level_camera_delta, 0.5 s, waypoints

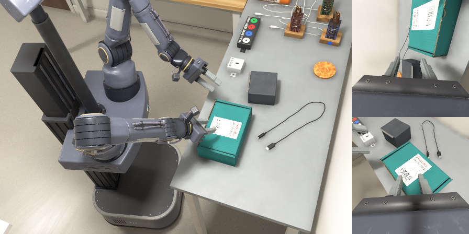R -46 1212 732, 62 67 41, 56 0 -83, 38. L -15 1194 905, 73 52 -44, -49 85 19, 50. Base. Camera 2178, -12 83 54, 99 14 0

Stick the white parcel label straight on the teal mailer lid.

R473472444500500500513 L500500500 B500500500
